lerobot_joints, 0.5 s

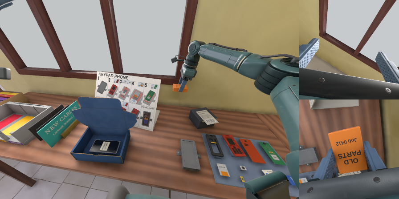R joints 104 43 -100 60 108 -87 -51, 592 -326 246, 8 18 -98, 92 -38 0, 52. L joints 90 74 -62 126 7 -12 -80, 463 176 588, 67 -62 41, 70 71 -7, 110. Torso joints 416. Base. Head -14 35. Camera 114 -22 541, 79 -20 -58, -25 -97 0
{"right_j1.pos": 103.7, "right_j2.pos": 43.4, "right_j3.pos": -100.3, "right_j4.pos": 60.2, "right_j5.pos": 107.5, "right_j6.pos": -87.1, "right_j7.pos": -51.2, "right_grip.pos": 47, "left_j1.pos": 90.5, "left_j2.pos": 73.6, "left_j3.pos": -62.0, "left_j4.pos": 125.9, "left_j5.pos": 7.2, "left_j6.pos": -12.2, "left_j7.pos": -80.2, "left_grip.pos": 100, "t1.pos": 416.5, "forward.pos": 0.0, "left.pos": 0.0, "turn_left.pos": 0.0, "pan.pos": -14.3, "tilt.pos": 35.5}

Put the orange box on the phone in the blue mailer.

{"right_j1.pos": 103.8, "right_j2.pos": 43.4, "right_j3.pos": -100.3, "right_j4.pos": 60.3, "right_j5.pos": 107.5, "right_j6.pos": -87.1, "right_j7.pos": -51.1, "right_grip.pos": 45, "left_j1.pos": 90.4, "left_j2.pos": 73.7, "left_j3.pos": -61.9, "left_j4.pos": 125.9, "left_j5.pos": 7.2, "left_j6.pos": -12.0, "left_j7.pos": -80.1, "left_grip.pos": 100, "t1.pos": 416.5, "forward.pos": -14.6, "left.pos": 31.7, "turn_left.pos": -3.2, "pan.pos": -14.3, "tilt.pos": 35.5}
